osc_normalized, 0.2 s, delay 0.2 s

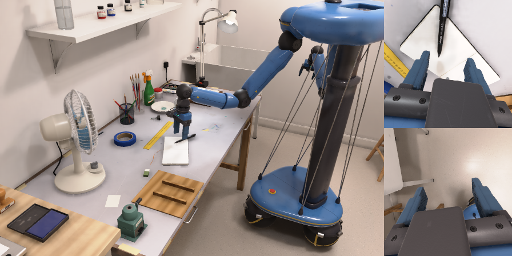R 364 -410 861, 36 -24 -90, -80 -57 -16, 80. L 240 759 827, 0 8 -100, -100 -1 0, 62. Base. Camera -941 1589 1660, 70 -53 -48, -60 -80 2

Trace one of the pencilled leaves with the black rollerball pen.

[0.000, 0.000, 0.000, 0.000, 0.000, 0.000, -0.70, 0.012, -0.013, -0.021, -0.001, 0.001, 0.007, -0.23, 0.000, 0.000, 0.000]
